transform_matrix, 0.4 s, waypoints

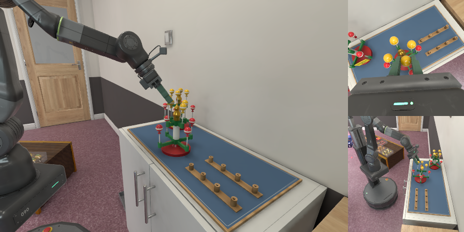R 590 186 230, 59 13 -80, 24 -97 2, 25. Base. Camera 679 -455 378, -10 94 -32, 99 11 2
matrix: 0.770 0.241 0.591 0.590 0.202 -0.970 0.134 0.186 0.606 0.016 -0.796 0.230; gripper: 0.025
base: 0.000 0.000 0.000

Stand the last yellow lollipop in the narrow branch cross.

matrix: 0.772 0.241 0.588 0.588 0.190 -0.970 0.149 0.185 0.606 -0.003 -0.795 0.225; gripper: 0.022
